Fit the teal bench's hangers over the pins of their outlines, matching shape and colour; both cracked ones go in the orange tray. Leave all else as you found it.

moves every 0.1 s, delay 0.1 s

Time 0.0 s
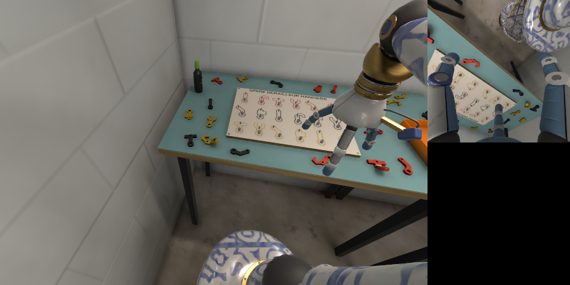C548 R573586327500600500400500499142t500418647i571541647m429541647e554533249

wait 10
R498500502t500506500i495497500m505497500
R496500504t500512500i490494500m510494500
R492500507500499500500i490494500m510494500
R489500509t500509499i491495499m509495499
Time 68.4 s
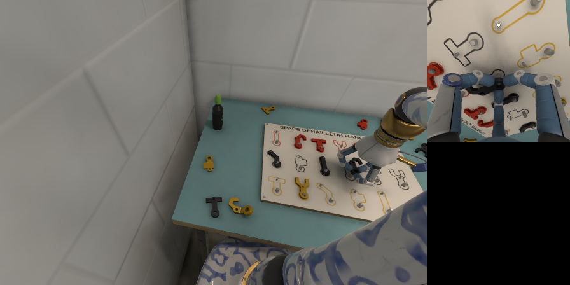C548 R606623331500600499405500469017t500483631i514508631m485509631e564534267

hold
hold
R500502500
R501505500500499500500
R501507500
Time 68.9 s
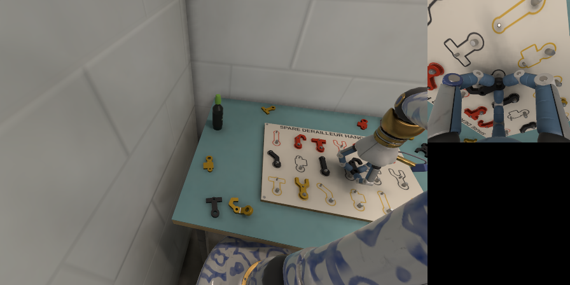C548 R606623331500600499405500469017t500483631i514508631m485509631e564535267

R500508500i489493493m511492492
R499509500
R500509500
R500506500
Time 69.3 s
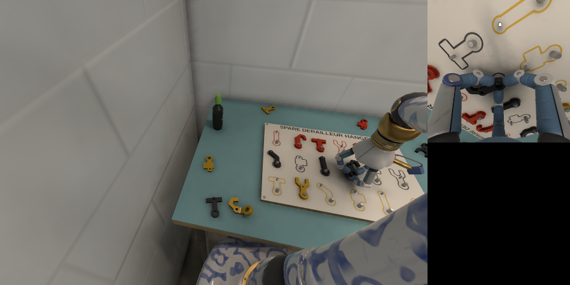C548 R607626331500600499405500468017t500483631i514508631m485508631e566535268

hold
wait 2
R500499500t500504497i494496496m506496496
Rt500499500i499500500m501500500
R500498500i501500500m499500500
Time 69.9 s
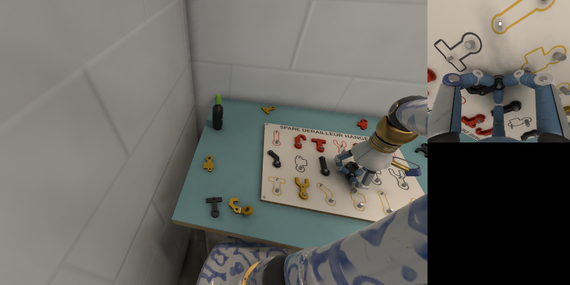C548 R606628331500600499405500468018t500483631i514508631m485508631e566535268

R501497500t500498500i501501500m499501500
R500493500t500498500i502501500m498501500
R499486501t500497500i502501500m498501500
R496475507500505500500t500492500i508505500m492505500
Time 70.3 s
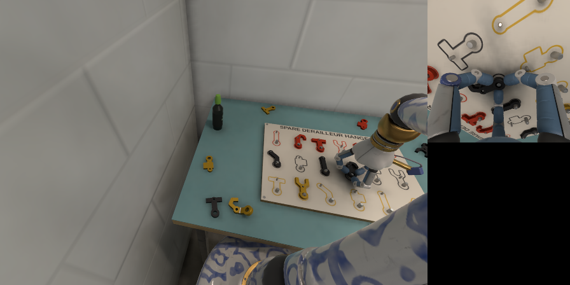C548 R606626331500600499405500468022t500480632i516509632m483509632e566535268

R491468515501511501500t500487502i513507502m488507503
R482471530501521502500t500486507i516510509m484509510
R474479543501531503500t500482514i514508513m484510514
R469489552501537504500t500486513i511507512
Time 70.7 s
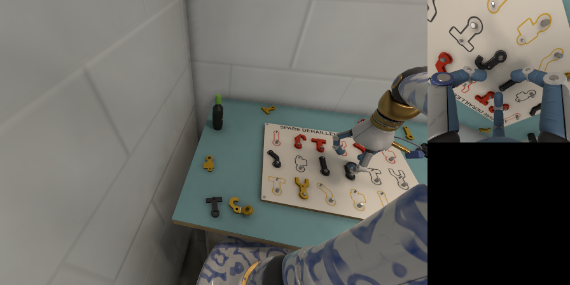C548 R601614340499600500401499490052t500467636i529517637m470517638e563534270

R466495556502539504500t500491508i507504507m494504506
R465499556501540505500i504502503
R465500556501540505500
R466501556501540505500e509517539
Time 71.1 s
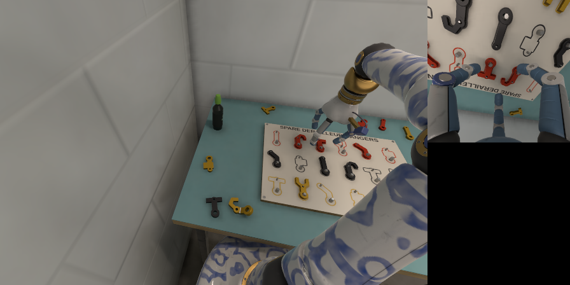C548 R587612363495600503410494544074t500455647i539522646m461523646e568538281

R466501556500541505500t500499500
R466501556500541506500
R466501557500540506500
R467501556500539506500
